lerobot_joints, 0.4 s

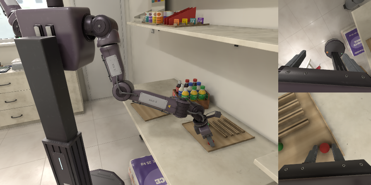R joints -12 14 83 66 -22 -48 20, 77 -752 25, 9 -45 -89, -98 -18 0, 42. L joints -18 137 32 109 -78 44 135, 432 297 507, 0 0 -100, 0 -100 0, 110. Torso joints 936. Base. Camera -700 -607 647, 87 26 -42, 27 -96 -4
{"right_j1.pos": -12.4, "right_j2.pos": 13.8, "right_j3.pos": 83.1, "right_j4.pos": 66.1, "right_j5.pos": -21.6, "right_j6.pos": -47.7, "right_j7.pos": 19.7, "right_grip.pos": 38, "left_j1.pos": -18.0, "left_j2.pos": 137.4, "left_j3.pos": 32.4, "left_j4.pos": 108.7, "left_j5.pos": -78.4, "left_j6.pos": 43.6, "left_j7.pos": 134.7, "left_grip.pos": 100, "t1.pos": 936.2, "forward.pos": 0.0, "left.pos": 0.0, "turn_left.pos": 0.0}

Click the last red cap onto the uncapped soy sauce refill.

{"right_j1.pos": -12.3, "right_j2.pos": 14.0, "right_j3.pos": 82.7, "right_j4.pos": 65.6, "right_j5.pos": -21.1, "right_j6.pos": -47.4, "right_j7.pos": 19.6, "right_grip.pos": 2, "left_j1.pos": -18.1, "left_j2.pos": 137.4, "left_j3.pos": 32.4, "left_j4.pos": 108.7, "left_j5.pos": -78.4, "left_j6.pos": 43.6, "left_j7.pos": 134.7, "left_grip.pos": 100, "t1.pos": 936.2, "forward.pos": 0.0, "left.pos": 0.0, "turn_left.pos": 0.0}
